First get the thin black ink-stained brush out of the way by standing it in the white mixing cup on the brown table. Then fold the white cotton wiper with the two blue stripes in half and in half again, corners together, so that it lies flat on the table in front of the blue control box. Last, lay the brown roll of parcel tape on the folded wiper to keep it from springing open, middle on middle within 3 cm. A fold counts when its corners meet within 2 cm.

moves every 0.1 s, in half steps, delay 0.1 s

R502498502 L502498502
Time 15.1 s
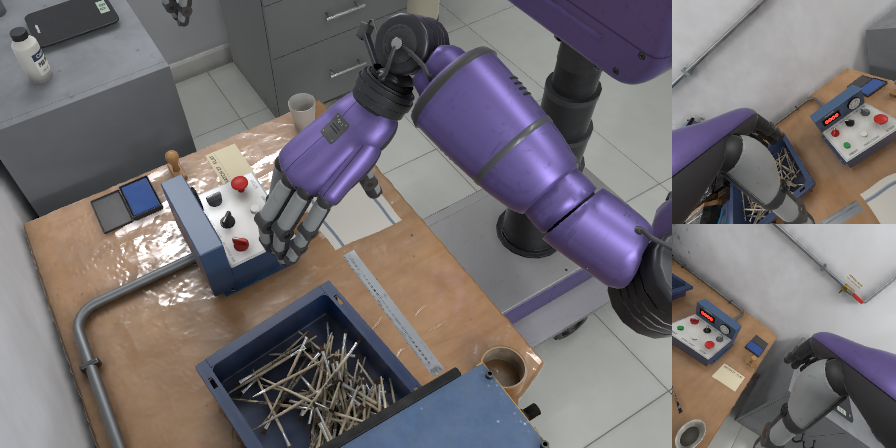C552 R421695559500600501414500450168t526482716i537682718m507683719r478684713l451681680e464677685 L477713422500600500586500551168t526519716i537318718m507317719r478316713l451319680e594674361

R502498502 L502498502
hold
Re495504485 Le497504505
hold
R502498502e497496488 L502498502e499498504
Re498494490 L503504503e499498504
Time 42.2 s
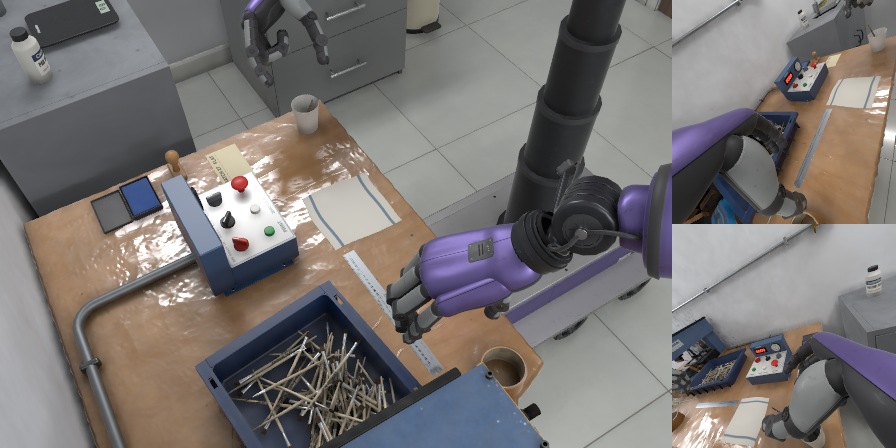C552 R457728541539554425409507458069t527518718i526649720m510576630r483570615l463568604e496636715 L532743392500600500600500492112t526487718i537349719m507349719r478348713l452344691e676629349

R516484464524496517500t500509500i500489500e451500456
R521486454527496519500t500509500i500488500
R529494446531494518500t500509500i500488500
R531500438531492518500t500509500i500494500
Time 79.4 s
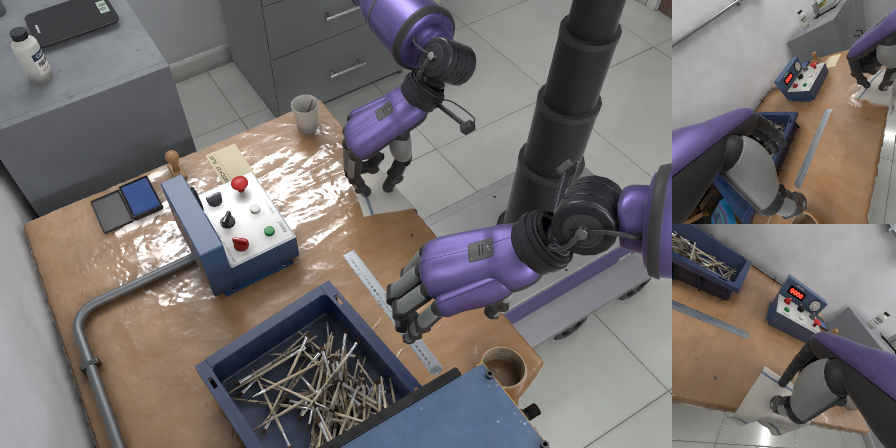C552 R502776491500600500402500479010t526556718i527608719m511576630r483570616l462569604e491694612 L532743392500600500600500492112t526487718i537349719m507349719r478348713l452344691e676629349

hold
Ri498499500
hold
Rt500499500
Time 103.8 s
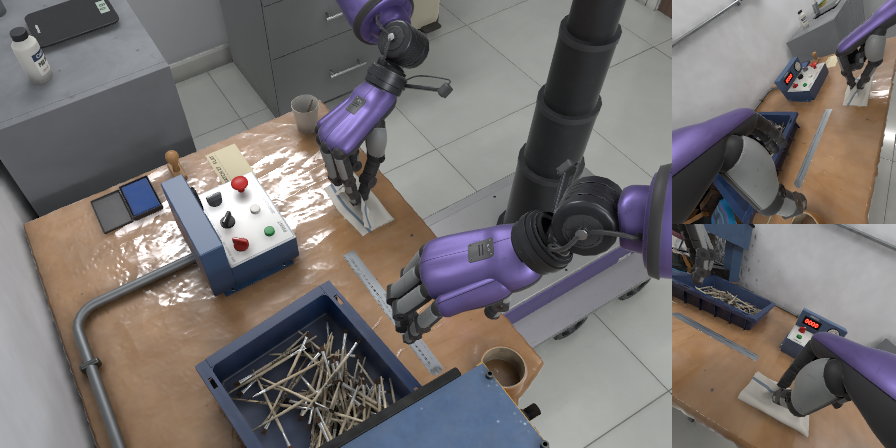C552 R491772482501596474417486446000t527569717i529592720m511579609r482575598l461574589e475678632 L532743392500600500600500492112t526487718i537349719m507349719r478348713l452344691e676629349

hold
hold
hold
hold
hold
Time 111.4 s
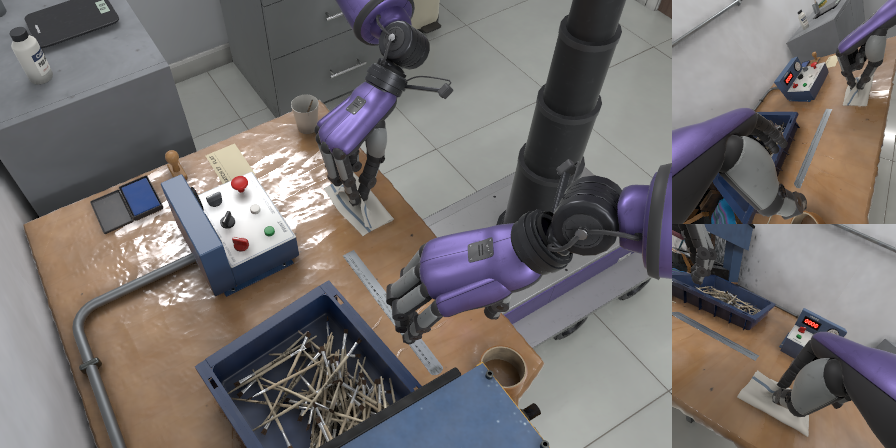C552 R491773483501597474417486446000t527569717i529591720m511579609r482575598l461574589e475678632 L532743392500600500600500492112t526487718i537349719m507349719r478348713l452344691e676629349

R500512500
R500510500
R500506500t504536486i508461483
Rt503526490i505472489m500499503r500499503l501499503
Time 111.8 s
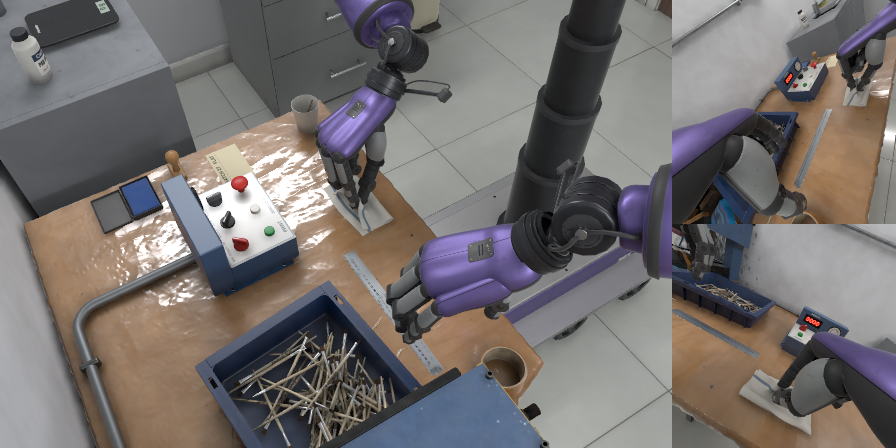C552 R490775482501597474417486446000t527569717i529591720m511579609r482575598l461574589e476679632 L532743392500600500600500492112t526487718i537349719m507349719r478348713l452344691e676629349

R500504500t501508497i501495497m500498512r500499507l502496508
R498504500t500495500i499510500m500500513r501494512l502494510
R498502498t500499500i499507500m500499515r500497513l501497510
R496502499t500490501i499510499
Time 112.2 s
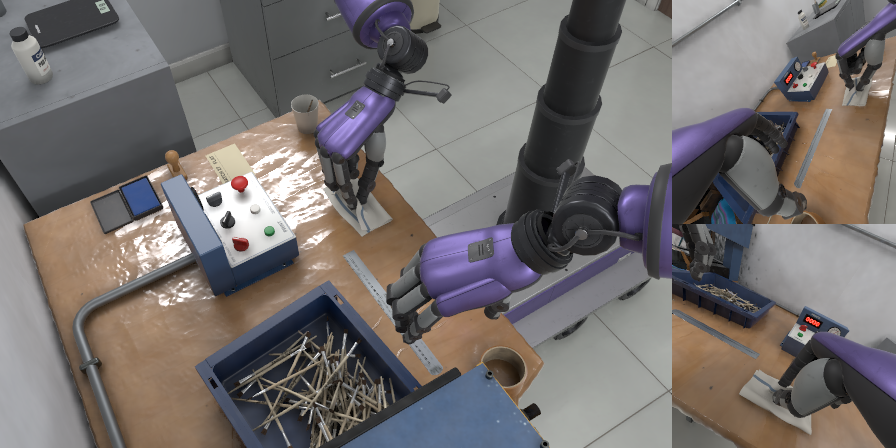C552 R490775482501597474417486446000t526569717i528595720m511577620r483572606l463569596e476679632 L532743392500600500600500492112t526487718i537349719m507349719r478348713l452344691e676629349

R498502498i500504499m500499506r500500504l501500503
R498502498t499486501i499506500r500500502l501500503
R498502498t499488501e493494485
R498502498t499486501i499506500l500500501
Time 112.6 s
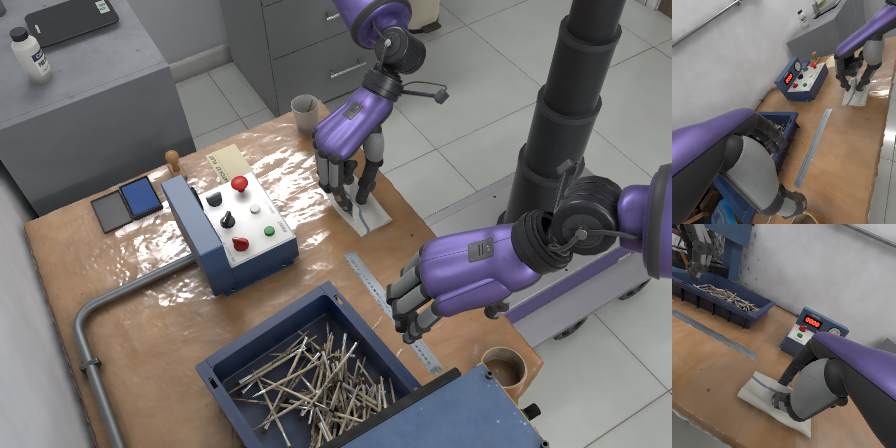C552 R489775481501597474417486446001t527562717i528603719m511576630r483570615l463568603e476678631 L532743392500600500600500492112t526487718i537349719m507349719r478348713l452344691e676629349

R498502498t499488501
Rt499487501i499506500
R498504500t499488501i499506500
R498504498t499489501i499506500
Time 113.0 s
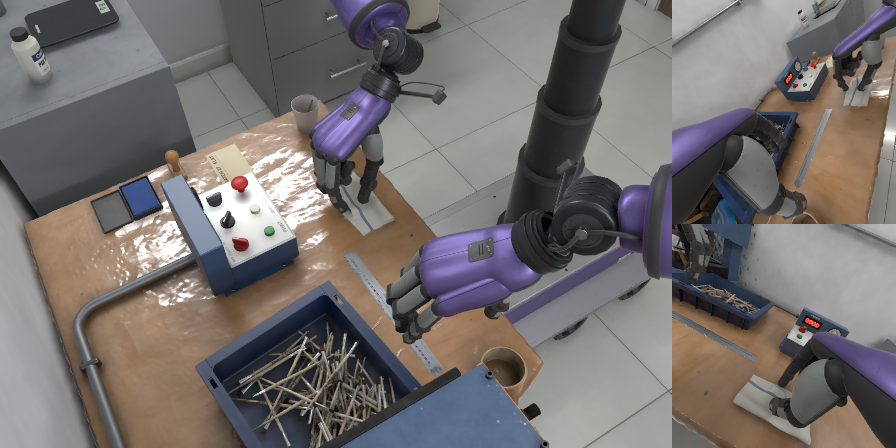C552 R487775480501597474417486446015t527551717i527608719m511576630r483571616l462568604e475677631 L532743392500600500600500492112t526487718i537349719m507349719r478348713l452344691e676629349

R498504498t499491501
R500504500
R500504500t499495501
R500498502t499497501
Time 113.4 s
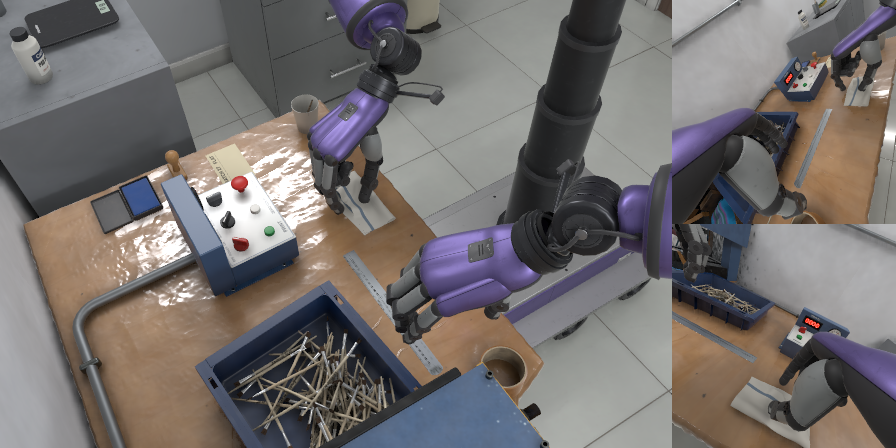C552 R486774480502597474417487446024t527545717i526613719m511576630r483571616l462568604e475677630 L532743391500600500600500492112t526487718i537349719m507349719r478348713l452344691e676629349

R502488502t499499501
R502476502500502502500t499501501
R504466501500506502500t500498500i500508500e494490481
R506468501504516499500t501495499i500512500e497498468
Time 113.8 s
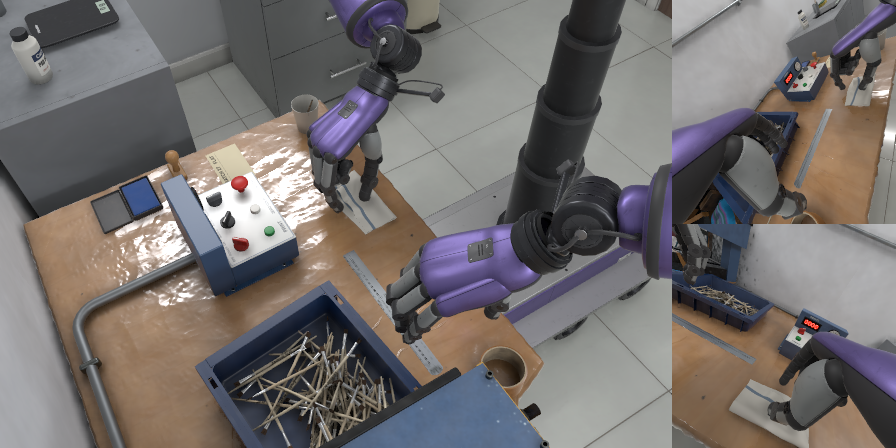C552 R486772480501597474417486446026t526543718i526613719m511576630r483571616l462568604e474677630 L532743392500600500600500492112t526487718i537349719m507349719r478348713l452344691e676629349

R506478501507524496500t501496499e506510452
R511486502511530495500e515520439
R511488502512534497500e519524430
R513490501512534497500e524526425
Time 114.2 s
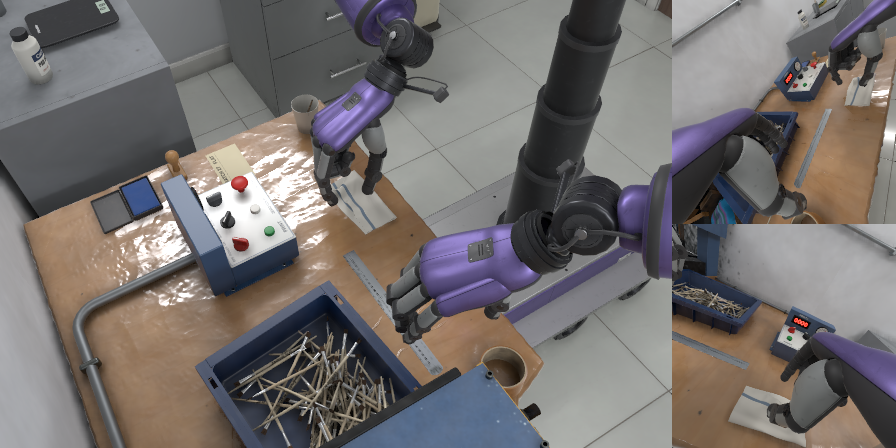C552 R487767481499597477409490461036t526539717i527625719m511576630r483571616l462568604e476679624 L532743391500600500600500492112t526487718i537349719m507349719r478348713l452344691e676629349

R513492501514536497500e526524422
R510490500514536497500
R510490500514534497500
R509490502514534497500
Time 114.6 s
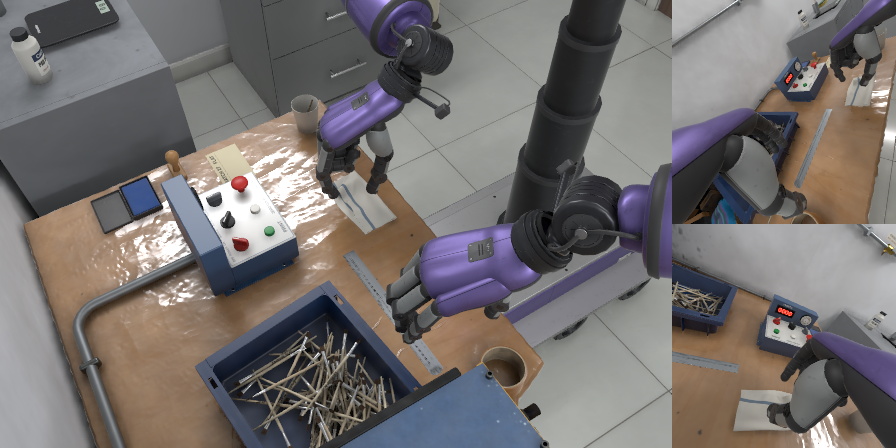C552 R488765482498599485401496486036t527539717i527625719m511576630r483571616l462568604e481685611 L532743391500600500600500492112t526487718i537349719m507349719r478348713l452344691e676629349

R509490504514536497500
R509490502514536497500e532512423
R508492500514534497500e530506426
R508500500512528497500e529506436
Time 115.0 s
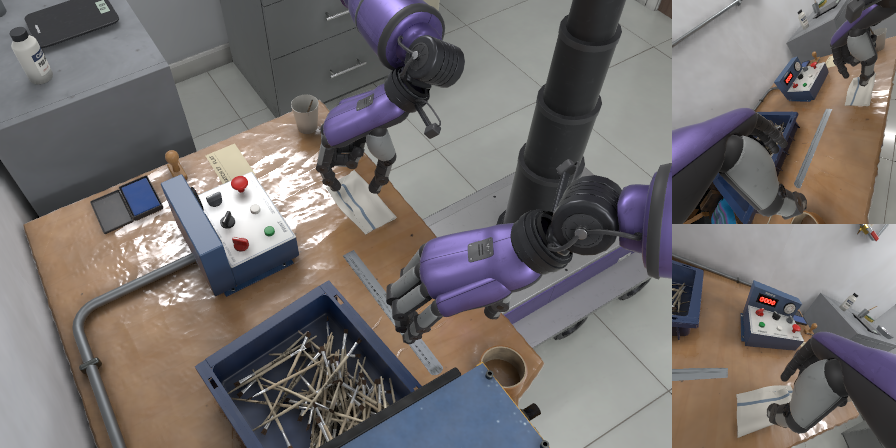C552 R490763483499600493401500513036t527539717i527625719m511576630r483571616l462568604e489690598 L532743392500600500600500492112t526487718i537349719m507349719r478348713l452344691e676629349

R507510503510522498500
R505516503506512501500
R502514502502504502500
R502506502
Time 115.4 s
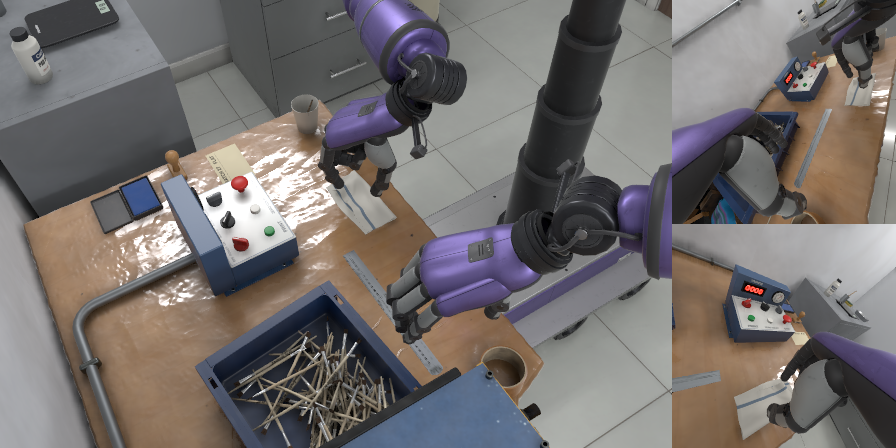C552 R491765483500600500405500530036t527539717i527625719m511576630r483571616l462568604e494692590 L532743392500600500600500492112t526487718i537349719m507349719r478348713l452344691e676629349

R502500502500500500500
hold
hold
R502498500500496500500
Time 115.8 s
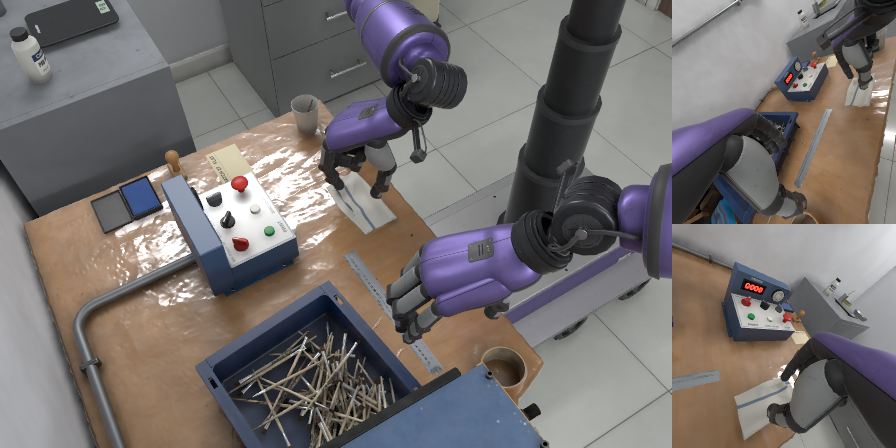C552 R491766483500600500405500530036t527539717i527625719m511576630r483571616l462568604e495692589 L532743391500600500600500492112t526487718i537349719m507349719r478348713l452344691e676629349

R502498500500490500500
R502500500500484500500
R504500501498478500500
R504500501498472500500
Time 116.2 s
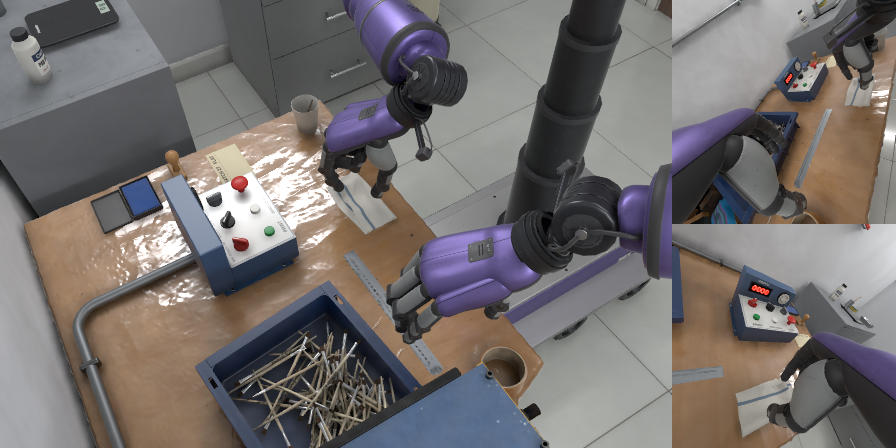C552 R491766483500600501402500522036t527539717i527625719m511576630r483571616l462568604e493691591 L532743392500600500600500492112t526487718i537349719m507349719r478348713l452344691e676629349

R504500499500468500500e466476524
R504500499500466500500
R504498499498464498500
R504498501498464498500
